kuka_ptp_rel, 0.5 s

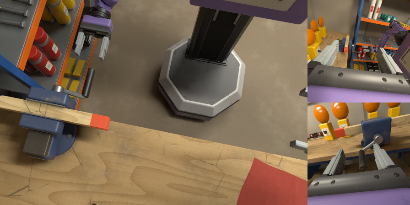R joints 45 110 55 125 -123 89 136, 297 -452 956, 100 0 0, 0 -100 0, 70. L joints 143 53 38 105 49 -70 98, 469 87 1296, -9 -99 -7, -100 9 1, 94. Torso joints 815. Camera 623 -173 1837, -23 -5 -97, -20 98 0

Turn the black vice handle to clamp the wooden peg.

END
